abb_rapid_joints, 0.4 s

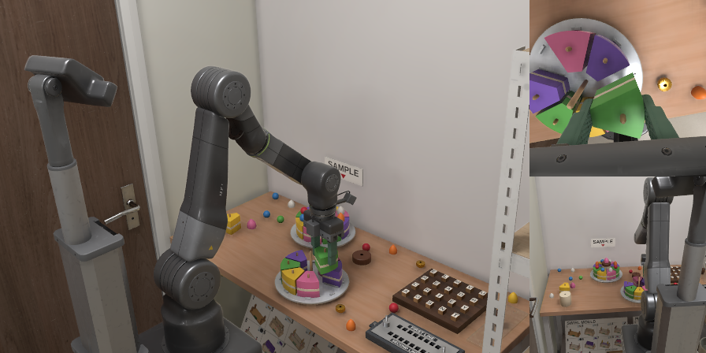R joints 0 26 105 0 49 7, 445 -66 122, 0 0 -100, -12 -99 0, 53. Torso joints 493. Base. Camera -555 -1050 999, 58 70 -41, 75 -66 -7
MoveAbsJ [0.1,26.5,104.7,0.0,49.0,6.5], vmax, fine, tool0;
g_MoveTo 53.5;
Set_torso [493.2];
Set_base [0.0,0.0,0.0];

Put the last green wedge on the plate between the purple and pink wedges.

MoveAbsJ [0.1,29.7,106.1,0.0,44.3,6.5], vmax, fine, tool0;
g_MoveTo 43.5;
